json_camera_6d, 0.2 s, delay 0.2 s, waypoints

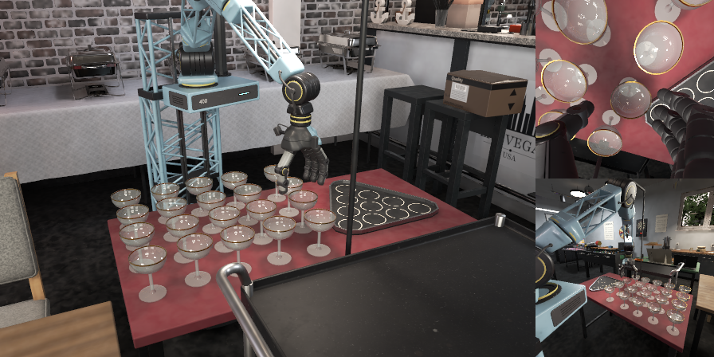R 94 8 1333, 1 92 39, 75 -26 60, 103, tips 0 -65 176, 30 62 178, 0 62 178, -30 62 178. Base. Camera 689, -1 -92 -39
{"arm": {"position": [0.094, 0.008, 1.333], "rotation": [-0.659, -0.290, 0.694, 0.752, -0.261, 0.605], "gripper": 0.103, "thumb": [0.000, -0.065, 0.176], "index": [0.030, 0.062, 0.178], "middle": [0.000, 0.062, 0.178], "ring": [-0.030, 0.062, 0.178]}, "base": [0.000, 0.000, 0.000]}

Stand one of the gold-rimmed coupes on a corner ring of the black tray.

{"arm": {"position": [0.110, 0.018, 1.339], "rotation": [-0.660, -0.285, 0.695, 0.751, -0.263, 0.605], "gripper": 0.103, "thumb": [0.000, -0.064, 0.176], "index": [0.030, 0.062, 0.178], "middle": [0.000, 0.062, 0.178], "ring": [-0.030, 0.062, 0.178]}, "base": [0.000, 0.000, 0.000]}
